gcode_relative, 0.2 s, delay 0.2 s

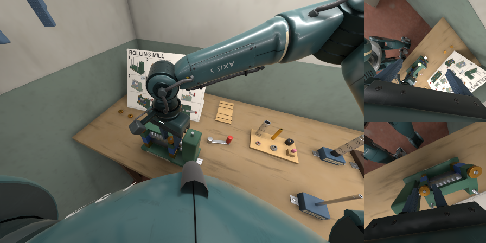R 330 58 139, 1 0 -100, 49 87 1, 35. L 357 301 428, 0 0 -100, 98 18 0, 110. Base. Head 4 48. Camera 108 6 474, 67 5 -74, 7 -100 0

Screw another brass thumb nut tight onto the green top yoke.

T1 G91 G1 X-7.3 Y10.7 Z0.3
